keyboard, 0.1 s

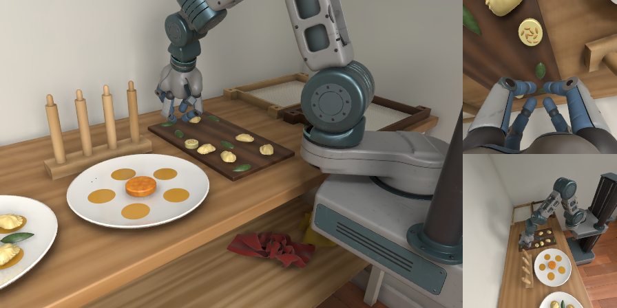R -128 365 957, -14 90 41, -88 -31 37, 25, tips 0 -22 156, 22 0 156, 0 22 156, -22 0 156. Base. Camera 435, 2 45 89, 100 -4 0

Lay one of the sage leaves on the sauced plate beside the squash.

> d1 z4
